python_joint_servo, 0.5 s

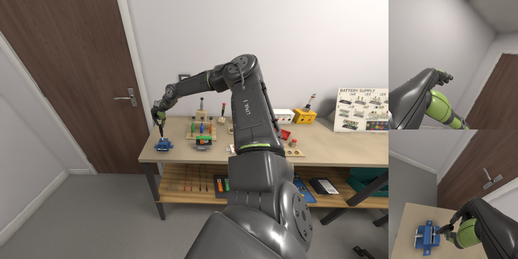R joints -42 130 18 79 133 -31 -10, 577 -429 1014, 1 0 -100, 99 15 1, 7, tips 17 31 124, 16 63 125, 6 45 70, -9 42 62, -22 40 57. L joints 42 71 10 142 49 -69 112, 413 272 1334, 78 -61 -16, -62 -68 -40, 96, tips 15 12 123, 21 -106 124, 4 -106 125, -13 -107 122, -28 -104 102. Torso joints 407. Base. Head -53 35. Camera 75 -70 1394, 49 -65 -57, -80 -60 0
right.servo_j([-0.741, 2.270, 0.311, 1.382, 2.323, -0.534, -0.170])
right.gripper.move(0.007)
right.move_thumb(0.017, 0.031, 0.124)
right.move_index(0.016, 0.063, 0.125)
right.move_middle(0.006, 0.045, 0.070)
right.move_ring(-0.009, 0.042, 0.062)
right.move_little(-0.022, 0.040, 0.057)
left.servo_j([0.728, 1.244, 0.176, 2.470, 0.848, -1.210, 1.957])
left.gripper.move(0.096)
left.move_thumb(0.015, 0.012, 0.123)
left.move_index(0.021, -0.106, 0.124)
left.move_middle(0.004, -0.106, 0.125)
left.move_ring(-0.013, -0.107, 0.122)
left.move_little(-0.028, -0.104, 0.102)
torso.move(0.407)
base.move(0.000, 0.000, 0.000)
head.move(-0.923, 0.611)

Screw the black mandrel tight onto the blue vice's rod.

right.gripper.move(0.000)
right.move_thumb(0.004, 0.039, 0.123)
right.move_index(0.028, 0.056, 0.124)
right.move_middle(0.006, 0.045, 0.069)
right.move_little(-0.021, 0.041, 0.057)
left.servo_j([0.728, 1.244, 0.175, 2.470, 0.848, -1.210, 1.958])
head.move(-0.921, 0.611)
